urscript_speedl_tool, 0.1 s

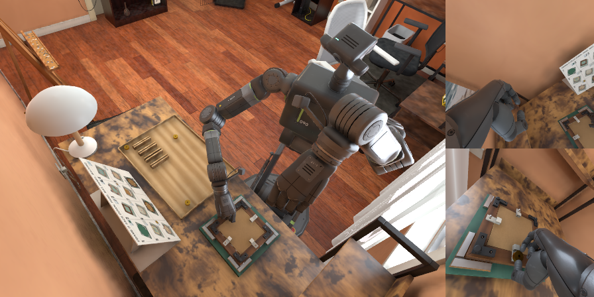R 110 1088 450, 0 100 0, 40 0 -92, 10, tips 17 29 106, 18 64 108, 7 44 65, -10 40 58, -21 40 53. L 175 524 259, 0 100 0, 75 0 66, 6, tips 17 -32 106, 18 -62 108, 6 -43 74, -10 -41 66, -22 -39 59. Base. Camera 1145, 7 81 59, 100 -8 0

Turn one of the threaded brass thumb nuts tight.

speedl(in_tool([0.006, -0.010, -0.001, 0.05, -0.02, 1.99]), a=5) # right
rq_move(255) # right
set_thumb([0.005, -0.018, 0.012]) # right
set_index([0.001, 0.010, 0.011]) # right
set_middle([0.000, -0.007, 0.013]) # right
set_ring([0.000, 0.000, 0.000]) # right
set_little([0.000, 0.000, 0.000]) # right
speedl(in_tool([0.000, 0.000, 0.000, 0.00, 0.00, 0.00]), a=5) # left
rq_move(240) # left
set_thumb([0.000, 0.000, 0.000]) # left
set_index([0.000, 0.000, 0.000]) # left
set_middle([0.000, 0.000, 0.000]) # left
set_ring([0.000, 0.000, 0.000]) # left
set_little([0.000, 0.000, 0.000]) # left
set_base([0.000, 0.000, 0.00])
